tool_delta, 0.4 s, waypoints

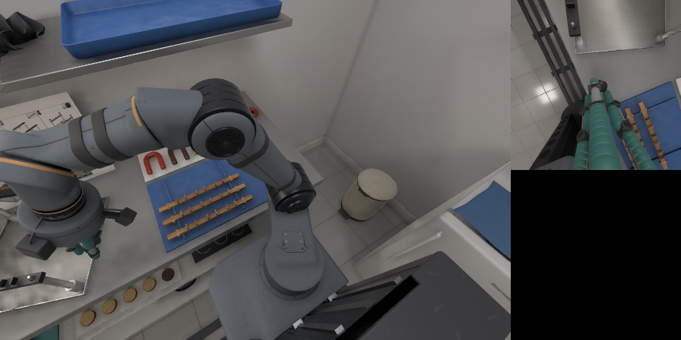R -375 483 135, -33 94 -9, -73 -20 66, 24. Base. Camera 668, 0 81 59, 100 0 0

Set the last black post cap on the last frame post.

R590531519488487468491
